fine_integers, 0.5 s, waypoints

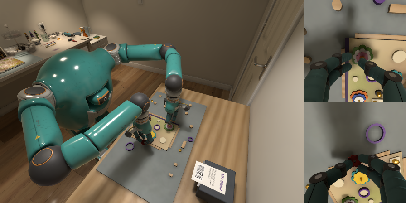R 463 -84 56, 0 0 -100, -97 25 0, 9, tips 0 -14 145, 12 14 146, -12 12 147. L 528 84 52, 0 -1 -100, 0 -100 1, 12, tips 0 15 145, 12 -14 146, -12 -14 147. Base. Camera 690 -394 641, -36 64 -67, 88 47 -3
46270,-8361,5597,19264,-24782,13,942,0,-1370,14486,1152,1353,14609,-1151,1211,14650,52758,8352,5241,31358,5,25,1178,0,1453,14458,1152,-1446,14647,-1152,-1425,14658,0,0,0

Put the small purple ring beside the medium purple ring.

46305,-2268,5702,19158,-24879,-13,0,0,-981,14350,1151,1061,14574,-1151,890,14525,57810,6886,6943,31400,21,-43,2257,0,2048,14526,1152,-1946,14647,-1152,-1925,14658,6,5,0
